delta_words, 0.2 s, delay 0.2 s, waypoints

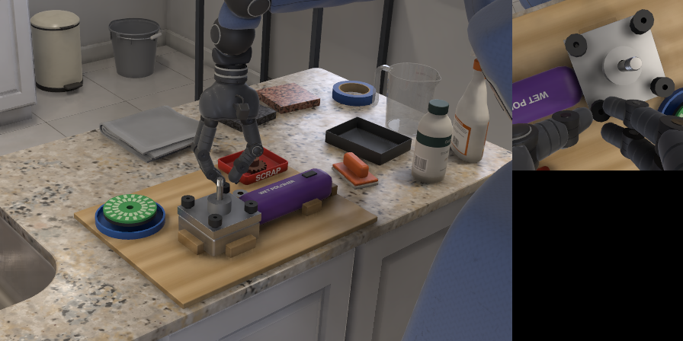R -25 759 1409, -2 99 -14, -96 -6 -28, 9, tips 0 -17 177, 15 15 178, -15 15 178. Base. Camera 1784, 2 47 88, 100 -4 0

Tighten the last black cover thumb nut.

R left 1 away 2 ccw 24 tipleft 3 open 1t500500500i500500500m500500500 B500500500
